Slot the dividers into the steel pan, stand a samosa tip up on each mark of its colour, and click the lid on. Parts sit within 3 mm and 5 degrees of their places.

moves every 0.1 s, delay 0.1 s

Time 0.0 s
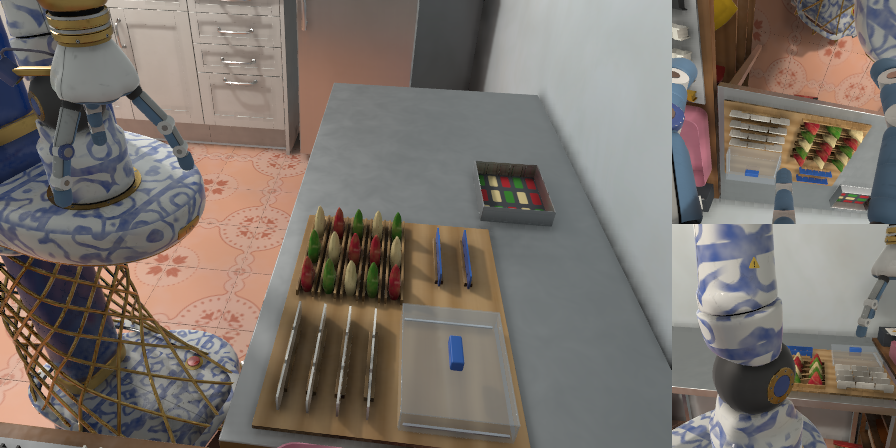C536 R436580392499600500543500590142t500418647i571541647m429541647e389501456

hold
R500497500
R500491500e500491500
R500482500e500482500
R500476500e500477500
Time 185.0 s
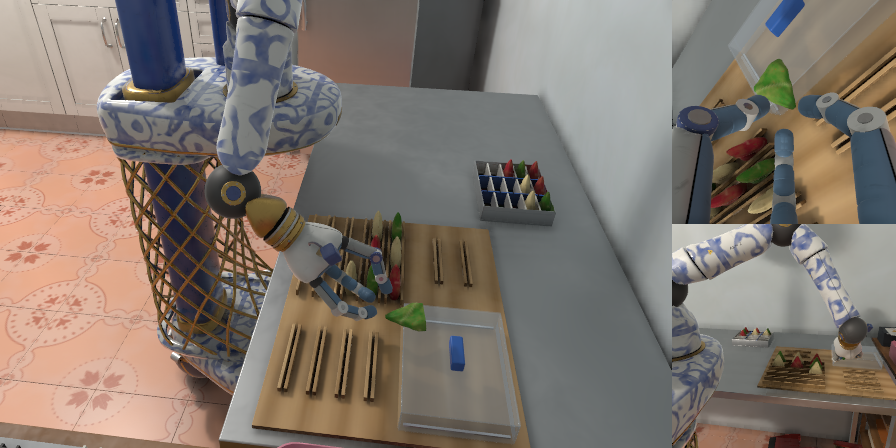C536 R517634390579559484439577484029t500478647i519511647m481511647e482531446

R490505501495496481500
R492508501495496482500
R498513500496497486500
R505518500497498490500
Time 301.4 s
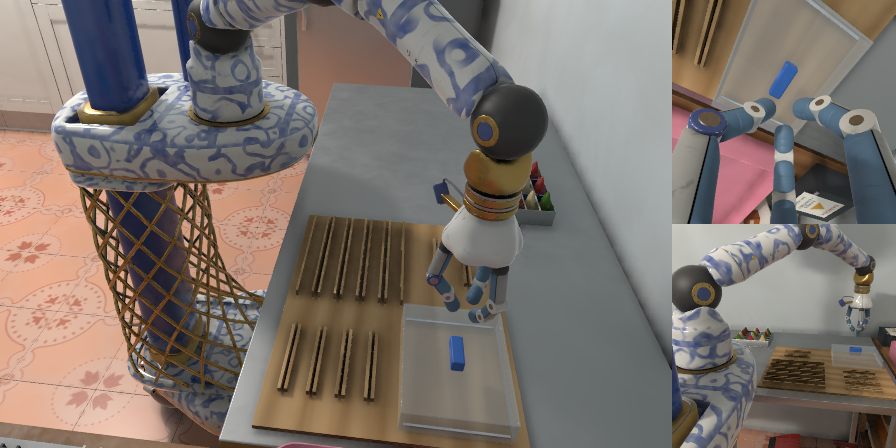C536 R545619371500600500599500488018t500483647i515509647m485509647e499532434

hold
R500505500
R501513498500501500500t500494500i505503500m495503500
R502523497500502500500t500488500i510506500m490506500
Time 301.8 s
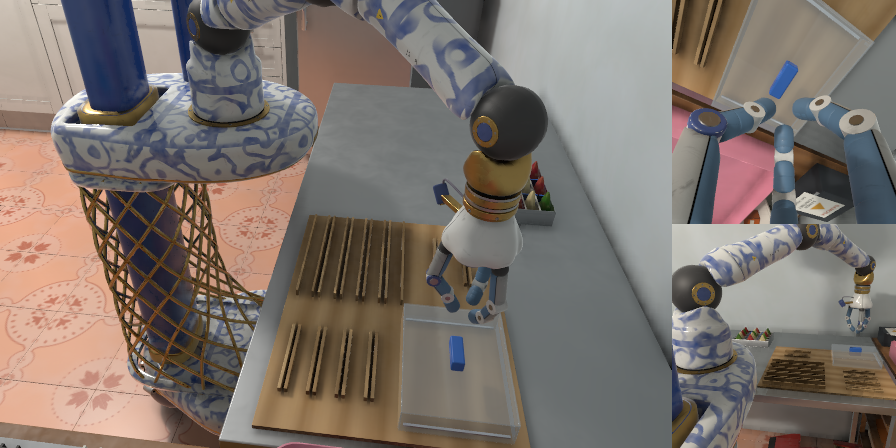C536 R545620371500600500599500488018t500483647i515509647m485509647e499532434

R502529496500502500500
R502526498500502500500i507504500
R501518499
R500508500
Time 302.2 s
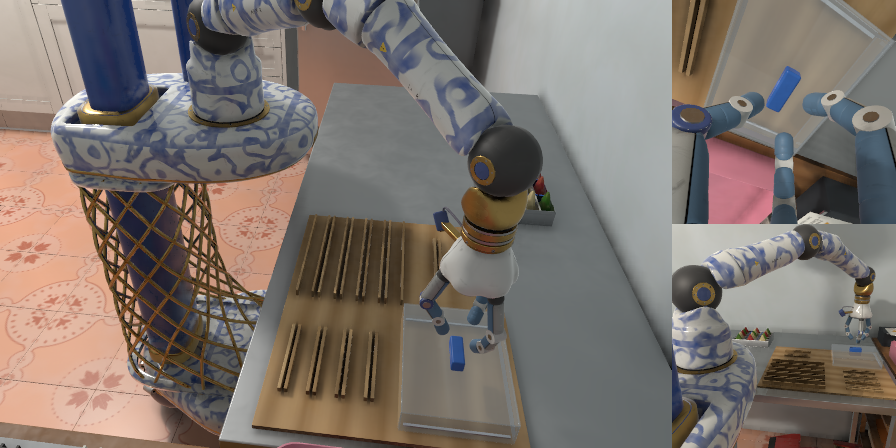C536 R546630370500600500599500485039t500472647i524514647m476514647e501539432

hold
hold
hold
R502508501500498500500
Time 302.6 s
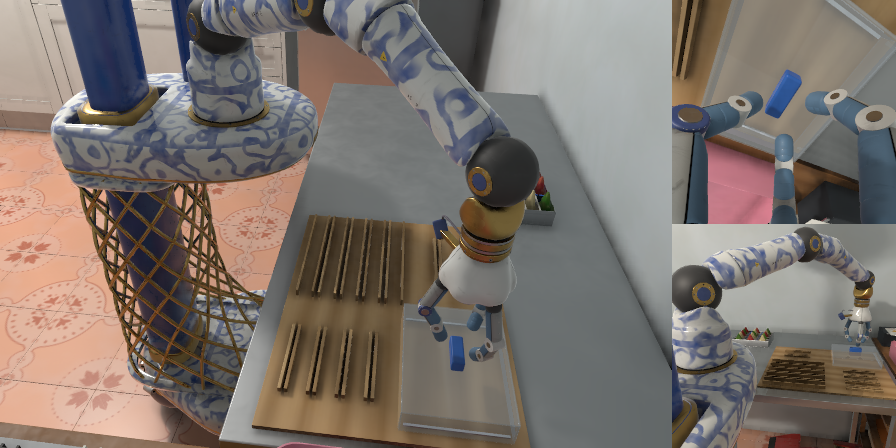C536 R546632370500600500599500485041t500471647i525515647m475514647e501540431

R504516501500497500500
R503520501
R501518501
R500510500
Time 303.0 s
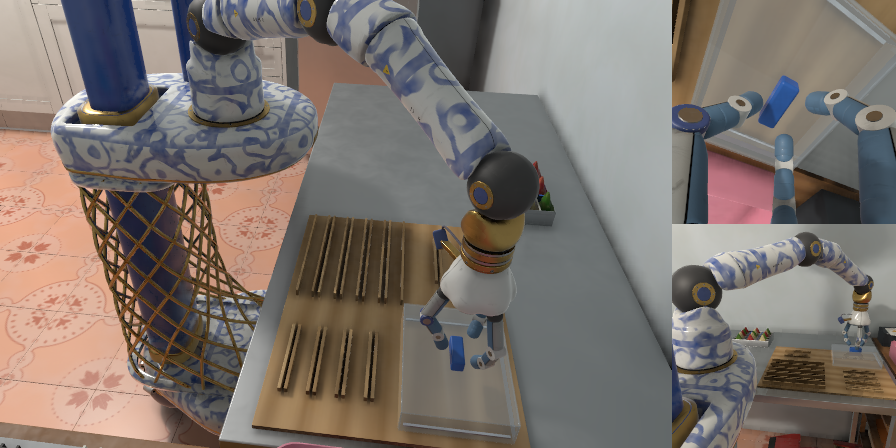C536 R547638370500600500599500488041t500471647i525515647m475514647e502544431

R500503500
hold
Rt500504500i497498500m503498500
R500500500t500510500i492495500m508496500
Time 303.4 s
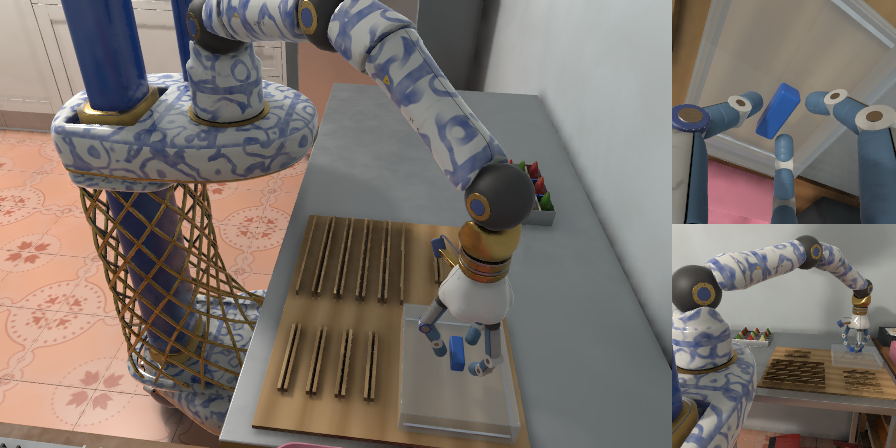C536 R547640370500600500599500488041t500471647i525515647m475514647e502545430

Rt500505499i496498499m504498499
Rt500508497i491495496m509495496
Rt500513493i484491491m516490491
Rt500522490i475485485m525485485
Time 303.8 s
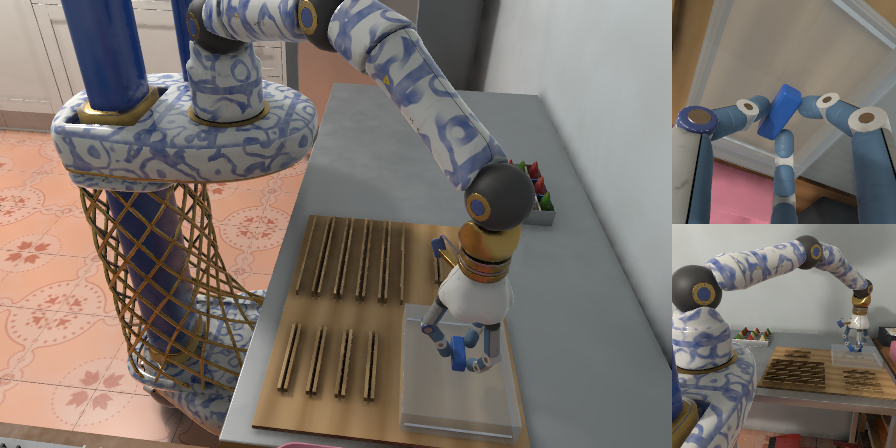C536 R547641370500600500599500488025t500479646i518511645m482511645e502545430

Rt500521490
Rt500521490i485487491m516487490
Rt500521489i491486492m510486492
hold
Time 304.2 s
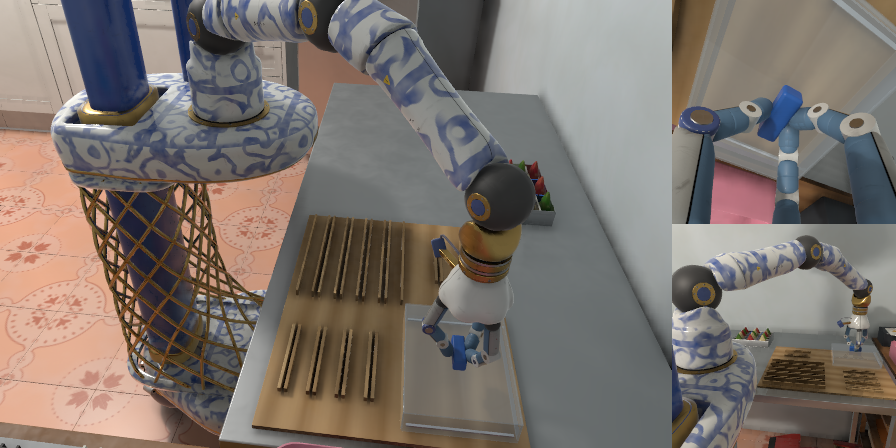C536 R547641370500600500599500488012t500481645i507509642m493509642e502546430

Ri492485492m509485492
hold
Rt500520489i493484492m508484492
Rt500520490i487487489m513487489
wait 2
R500492500
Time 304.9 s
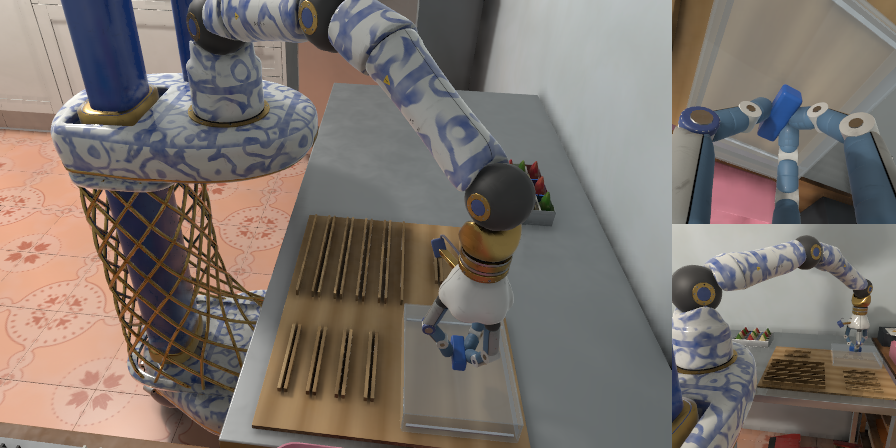C536 R547641370500600500599500488012t500481645i507509642m493509642e502546430

R500482500
R500469502
R502460507
R509464521
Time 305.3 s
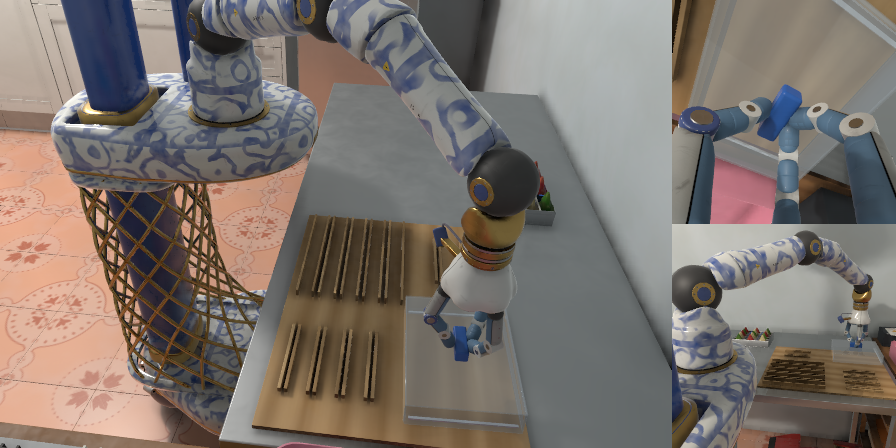C536 R547634371500600500599500488012t500481646i507509642m493509642e501541431

R516475535
R521488545
R523496549
R523499551
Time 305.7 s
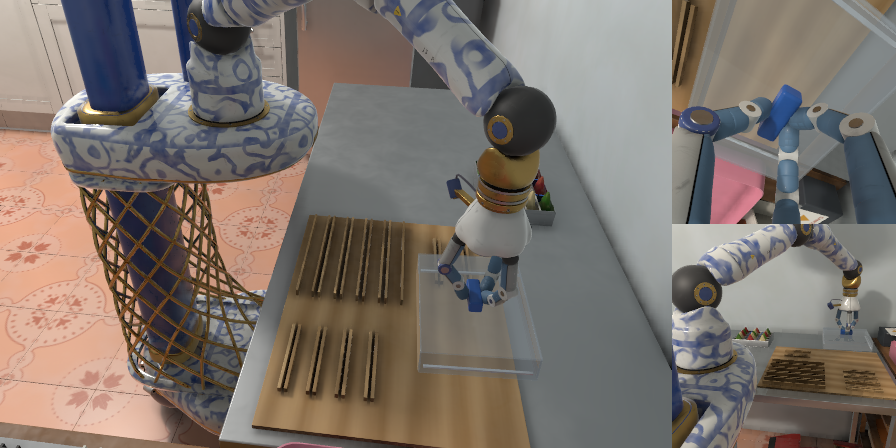C536 R553623383500600499599500488012t500481646i507509642m493509642e503528440

R523500551
R523500550
R523500550
R523499551
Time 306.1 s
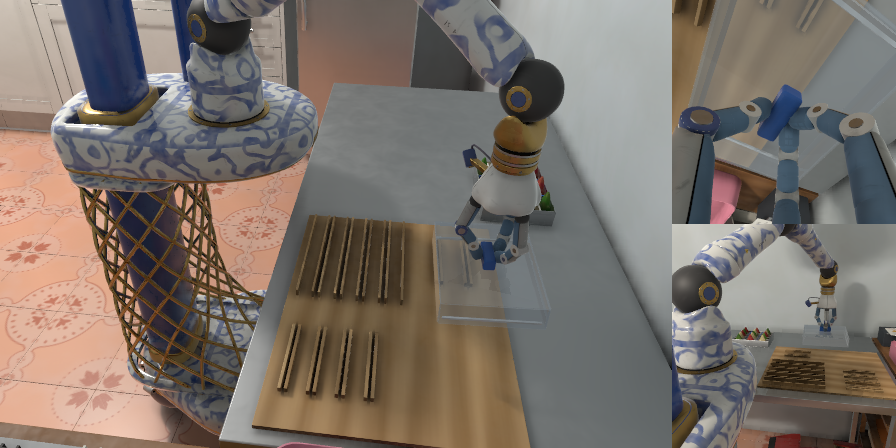C536 R563623404500600499599500488012t500481646i507509642m493509642e508521451

R523499551
R523499550
R523500550
R523500550
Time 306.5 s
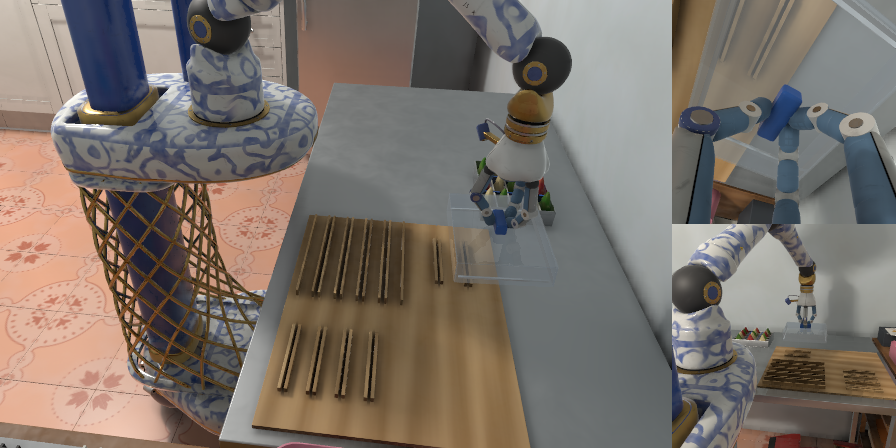C536 R573623426500600499599500488012t500481646i507509642m493509642e513518462

R523499550
R523499550
R523500551
R523500551
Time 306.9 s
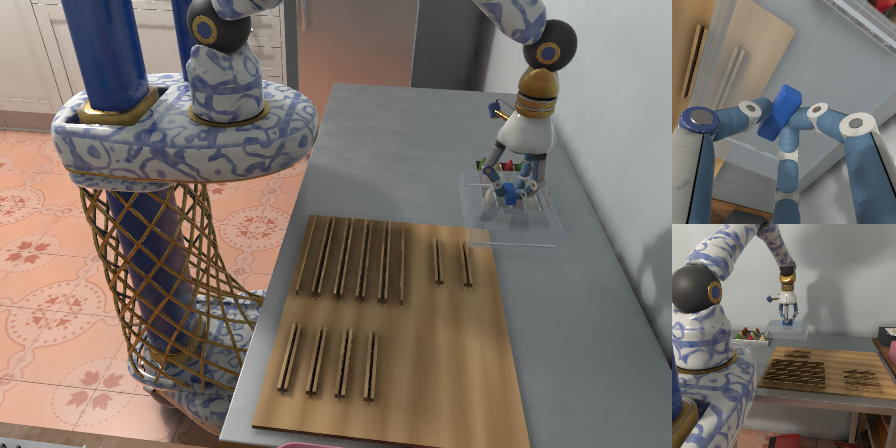C536 R583623447500600499599500488012t500481646i507509642m493509642e517519472

R523499551
R523499550
R522500550i488487490m512487490
R522500549501501500500
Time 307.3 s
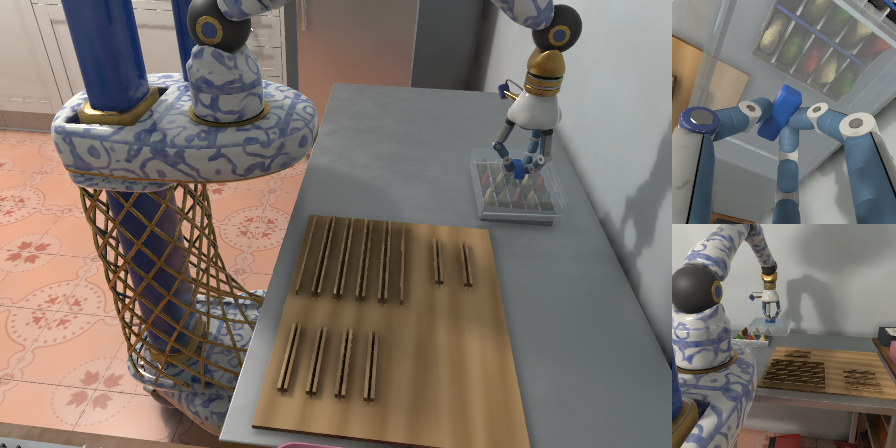C536 R593623468499600499599500488012t500481646i507509642m493509642e522522483

R520500545
R516501534
R509502521
R504501509
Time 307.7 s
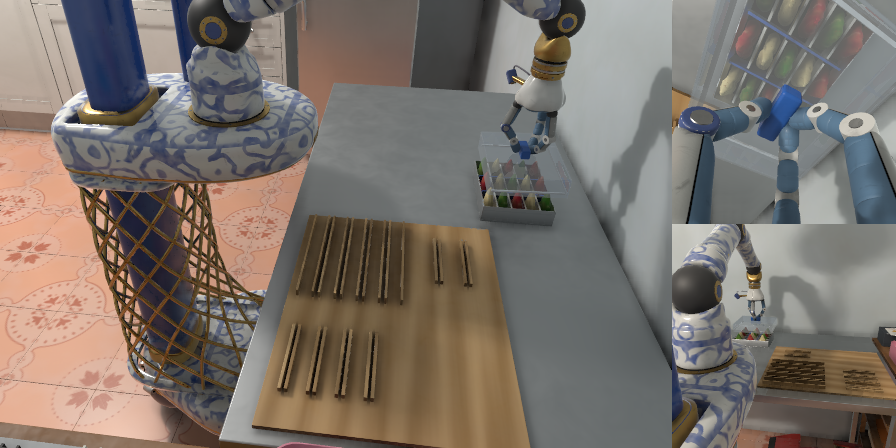C536 R601623486499600500599501487012t500481646i507509642m493509642e527528492

hold
hold
hold
hold
R497506500500499502500
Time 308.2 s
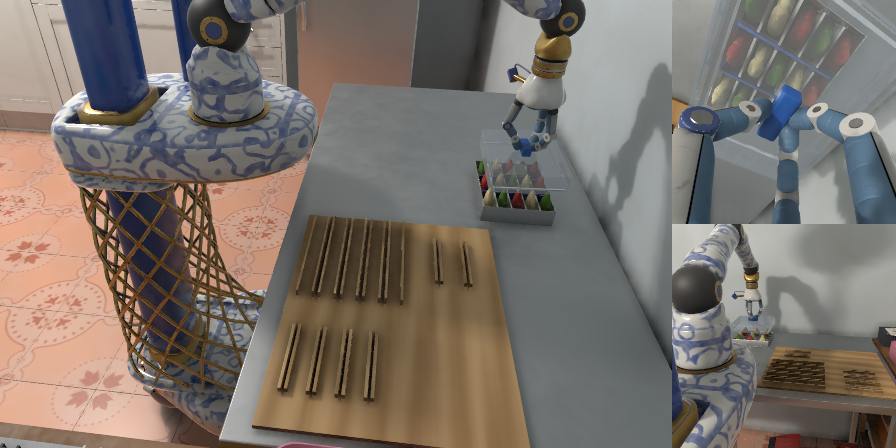C536 R602624489499600500599501487012t500481646i507509642m493509642e527529493

R495513500499499504500
R497520500
R499523500
R499520500500500501500
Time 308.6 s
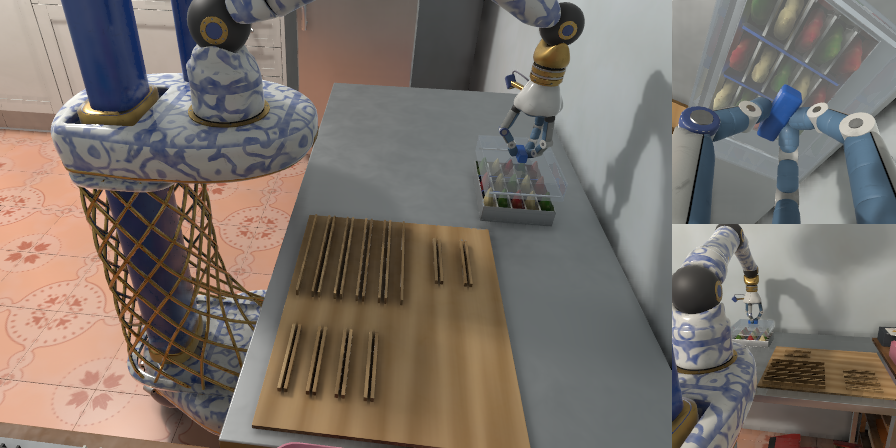C536 R601629489496600499599504488012t500481646i507509642m493509642e529533493

R499514500t500521489m511486490
R499507500
hold
hold
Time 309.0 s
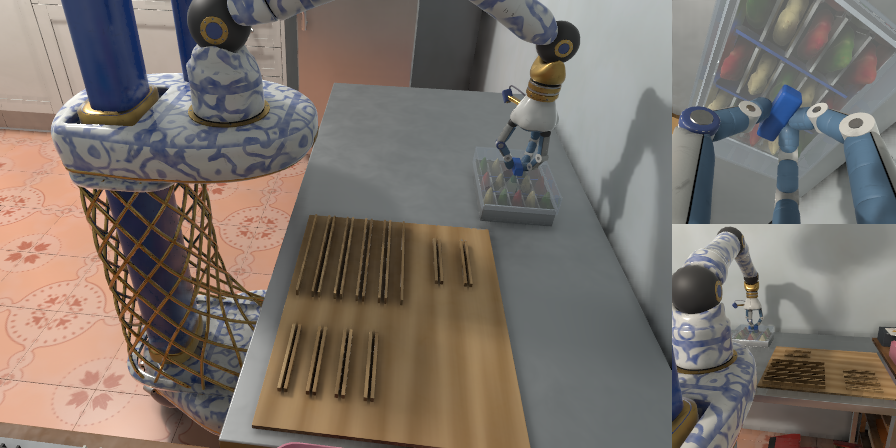C536 R600635489495600499599505488012t500481646i507509642m493509642e530537493

R500503500
R500507500
R500511500
R500515500
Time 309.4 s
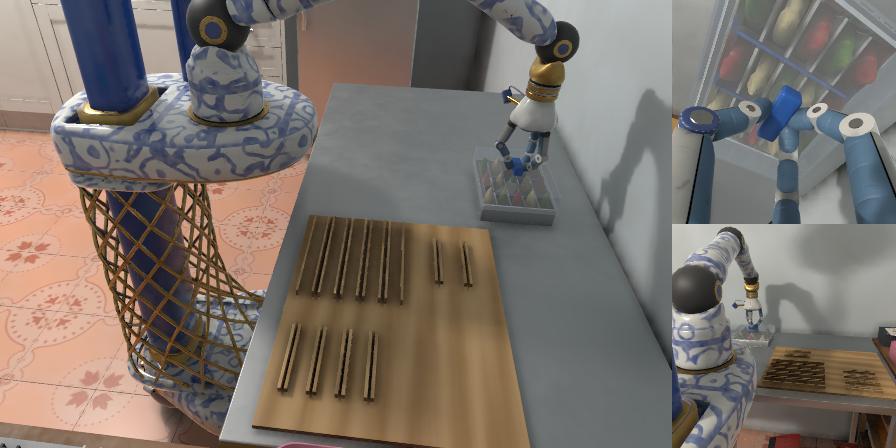C536 R600635489495600499599505488011t500481646i506509641m494509641e531537493

R500518500t500520490i488488491m512488491
R500521500
hold
hold
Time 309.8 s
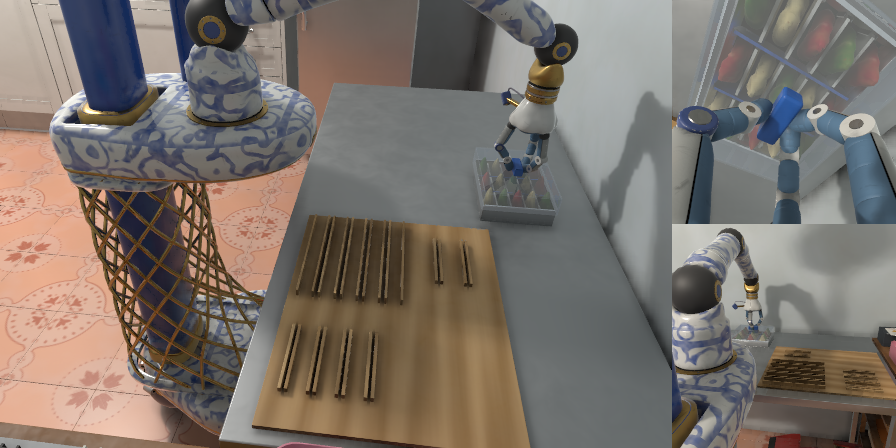C536 R600636489495600499599504488011t500482644i506510641m494510641e531538493

hold
R501513500
R500507500
R500502500
R500497500
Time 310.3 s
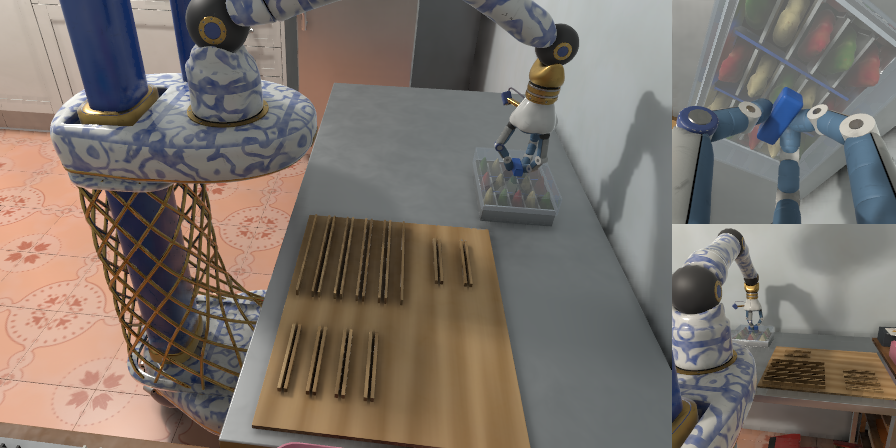C536 R600636489495600499599505488011t500482644i506510641m494510641e531538493

R500497500m512487490
hold
R501498500500500499500i488487490
hold
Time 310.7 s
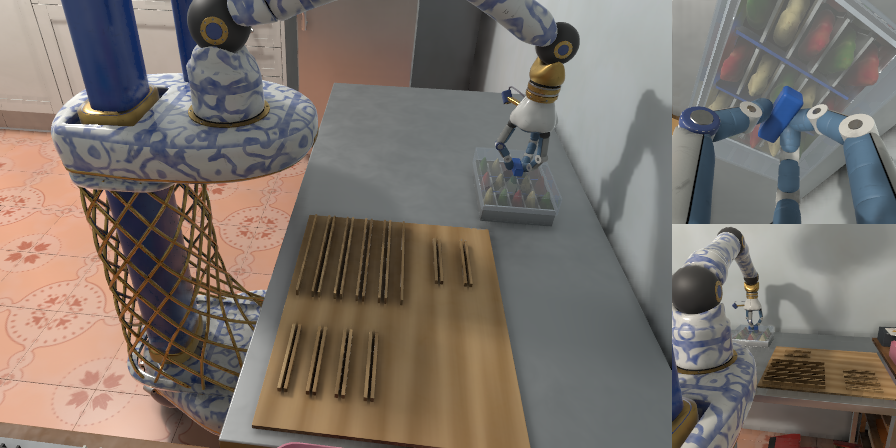C536 R600636489495600499599505488011t500482645i506510642m494510642e531537493

hold
R500500500t500510495i494493495m506493495
R500501500t500501500i499500500m501500500
Rt500499500i501500500m499500500
Rt500498500i501501500m499501500
R500502500t500498500i502501500m498501500
R500500500t500498500i503501500m498501500
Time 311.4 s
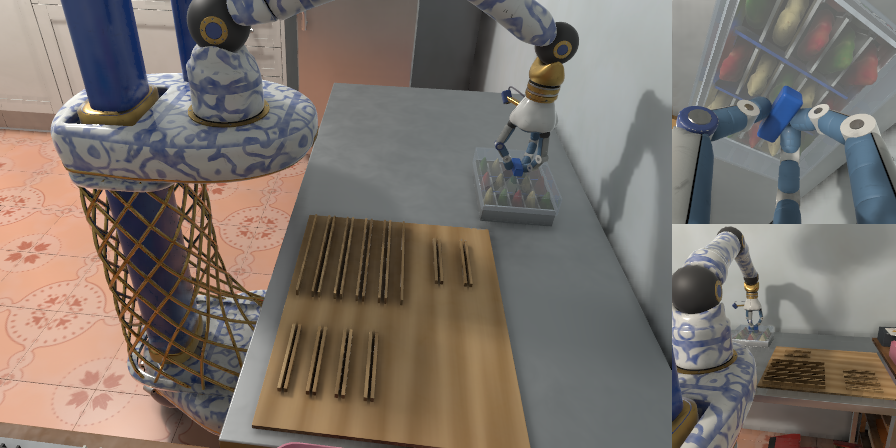C536 R600636489495600499599505488015t500479646i507511642m493511642e530537493

R500493500t500493500i510503502m490503502
R500484500i513503503m487503503
R500470500t500495501i512502504m487502504
R499459500t500499501i509501503
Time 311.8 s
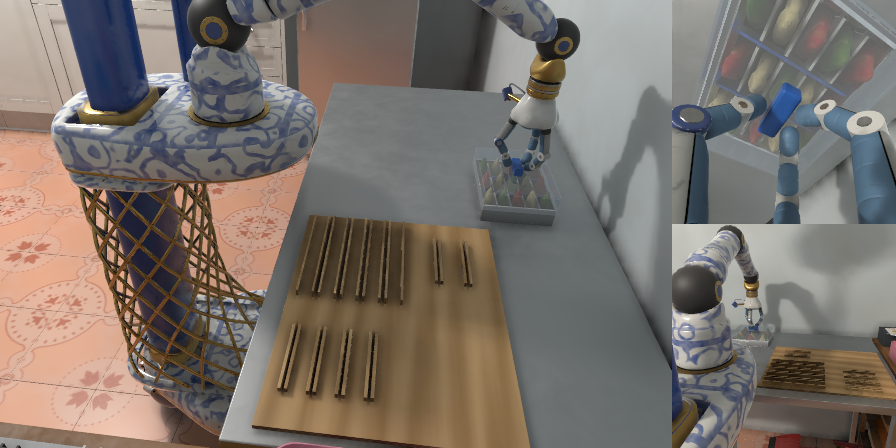C536 R601633489496600499599504488028t500473646i515513643m486513644e530535493

R499453500m495500502
R500455500
R500465500i502500500m498500500
R500477500
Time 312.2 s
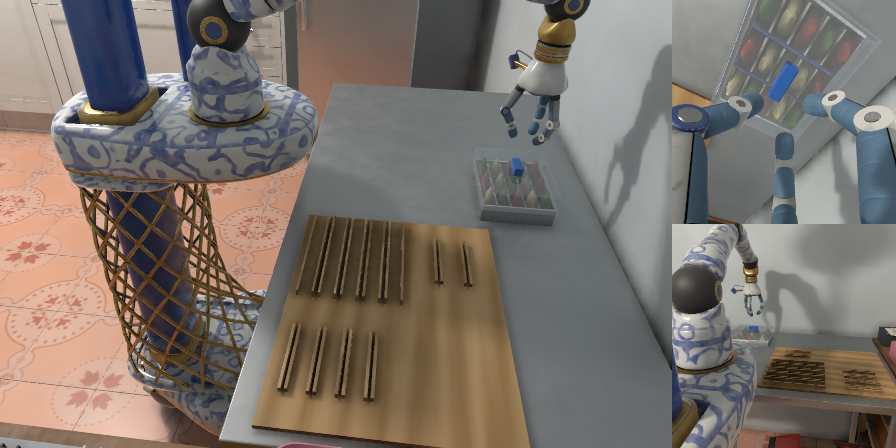C536 R600615489496600499599504488038t500472647i523514646m477514647e526527493

R500489500i501500500
hold
hold
hold
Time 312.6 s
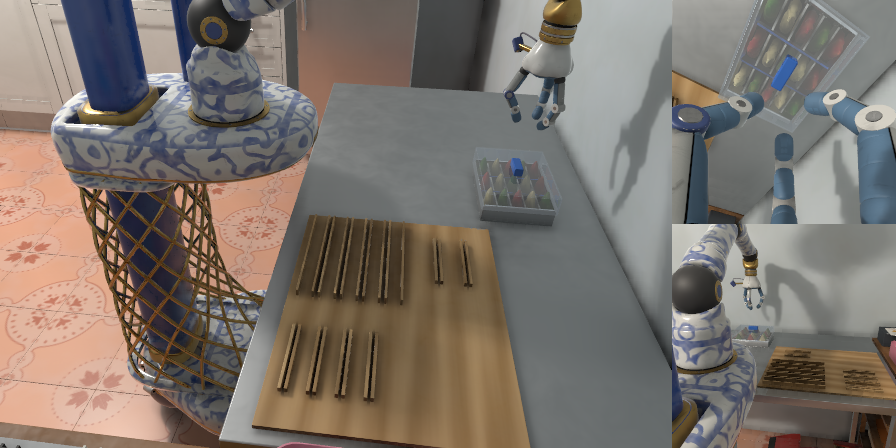C536 R600609489495600499599504488039t500472647i524514646m476514646e525525493

hold
hold
hold
hold
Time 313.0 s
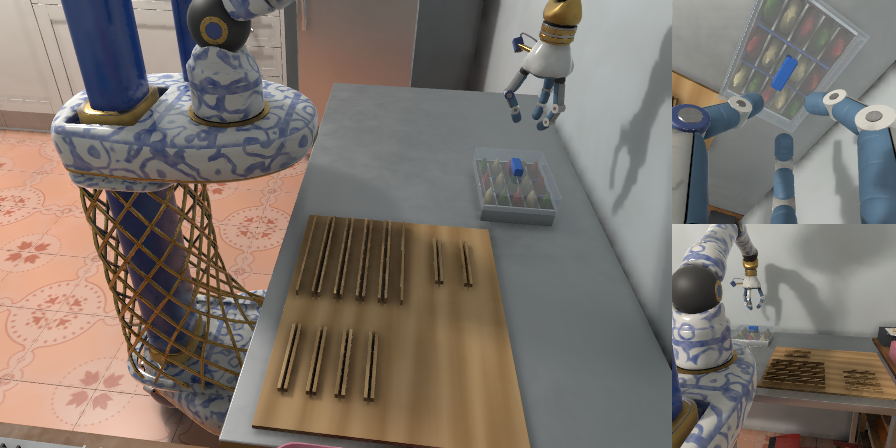C536 R600609489495600499599504488039t500472647i524514646m476514646e525525493

hold
hold
hold
hold
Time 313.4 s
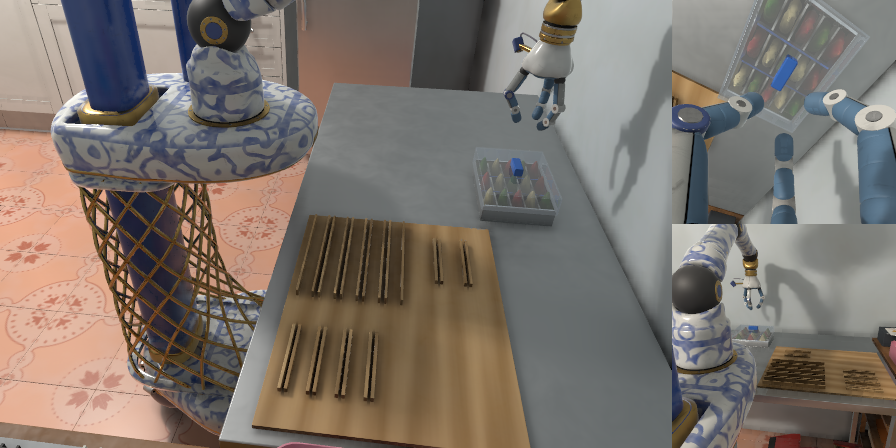C536 R600609489495600499599504488039t500472647i524514646m476514646e525525493

done
